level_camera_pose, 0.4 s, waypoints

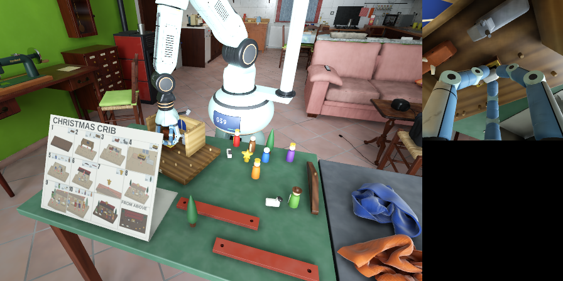R -172 491 766, 0 100 -2, -6 -2 -100, 15, tips 0 -14 146, 13 7 145, -15 9 146. Base. Camera 559, 0 54 84, 100 0 0
R457623441500600498494498400015t500500500i500500500m500500500 B500500500

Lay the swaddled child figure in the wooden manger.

R457623441500600498494498400014i501500500
